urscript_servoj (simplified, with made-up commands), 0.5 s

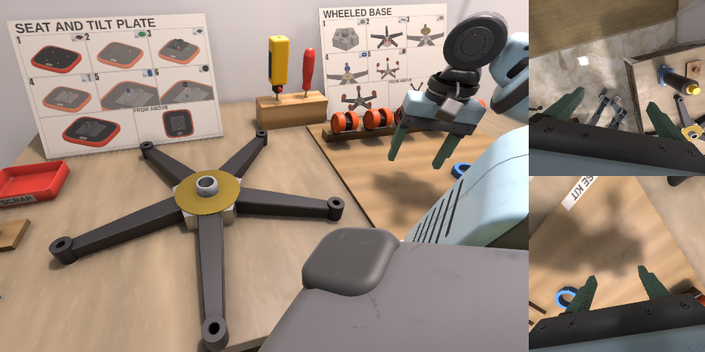R joints -47 56 103 123 99 -108 -111, 220 -567 67, 2 3 -100, 93 37 3, 72. L joints 160 43 -89 86 -65 115 -105, 502 265 275, 0 -1 -100, 44 -90 1, 110. Torso joints 273. Base. Head -52 40. Camera 206 -67 362, 47 -60 -65, -79 -62 0
right: servoj([-0.8153, 0.9803, 1.7976, 2.1545, 1.7279, -1.8763, -1.9342])
right: rq_move(87)
left: servoj([2.7879, 0.7431, -1.5483, 1.5008, -1.1267, 2.0082, -1.8256])
left: rq_move(0)
set_torso([0.273])
set_base([0.000, 0.000, 0.0000])
set_head([-0.9079, 0.7044])

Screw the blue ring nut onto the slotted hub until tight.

right: servoj([-0.8216, 0.7970, 1.7837, 1.9498, 1.6120, -1.8917, -2.4451])
left: servoj([2.7868, 0.7427, -1.5489, 1.5007, -1.1270, 2.0078, -1.8262])
